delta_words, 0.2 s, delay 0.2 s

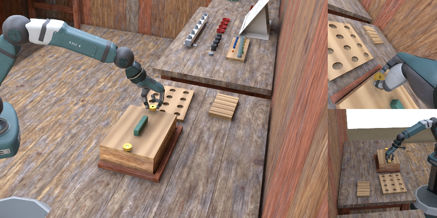R 1 751 1197, 0 100 0, 100 0 5, 13, tips 15 27 124, 16 65 125, 6 44 70. Base. Camera 858, 3 54 84, 100 -6 0

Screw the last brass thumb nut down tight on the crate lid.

R right 0 tipaway 0 open 7t494496500i507504500m500500499 B500500500
